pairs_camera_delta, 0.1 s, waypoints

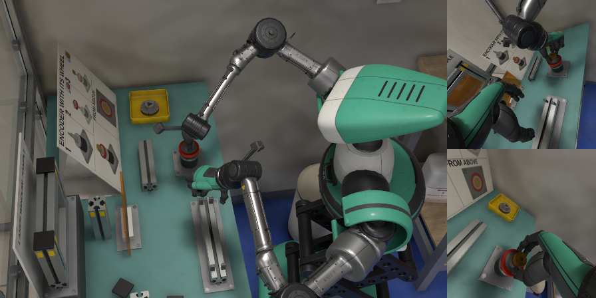R -105 -21 1785, -4 62 78, -7 -78 62, 32, tips 16 24 124, 24 72 125, 5 70 125, -10 43 56, -22 42 51. L -39 118 1563, -4 62 79, 86 42 -29, 68, tips 15 -5 125, 24 -88 126, 6 -88 126, -10 -40 66, -21 -39 60. Base. Camera 1502, 4 -62 -78

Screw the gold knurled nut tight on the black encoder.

R: position x=+0 y=+0 z=+0 rotation rx=+2.5 ry=-32.7 rz=-41.2 grip=+8 thumb thumb_x=+0 thumb_y=-5 thumb_z=+0 index index_x=+0 index_y=+2 index_z=+0 middle middle_x=+1 middle_y=+4 middle_z=+0 ring ring_x=+0 ring_y=-2 ring_z=+6 little little_x=+1 little_y=-4 little_z=+6 | L: position x=+0 y=-1 z=+1 rotation rx=-0.2 ry=+0.1 rz=-0.1 grip=-1 thumb thumb_x=+0 thumb_y=+0 thumb_z=+0 index index_x=+0 index_y=+0 index_z=+0 middle middle_x=+0 middle_y=+0 middle_z=+0 ring ring_x=+0 ring_y=+0 ring_z=+0 little little_x=+0 little_y=+0 little_z=+0 | base forward=+0 left=+0 turn_left=+0.0
